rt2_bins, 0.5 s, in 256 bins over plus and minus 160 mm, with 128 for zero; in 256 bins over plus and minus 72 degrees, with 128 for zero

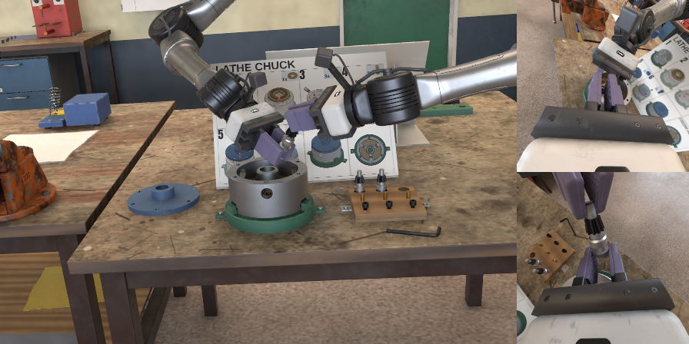R 497 -54 165, 22 82 -53, 97 -25 1, 21. L 508 -12 234, 4 -97 -24, -97 -9 20, 9. Base. Camera 1381 438 499, -80 -49 -34, -50 86 -7

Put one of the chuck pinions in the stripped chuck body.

0 128 128 128 128 128 128 255 128 128 128 128 128 128 190 128 128 128
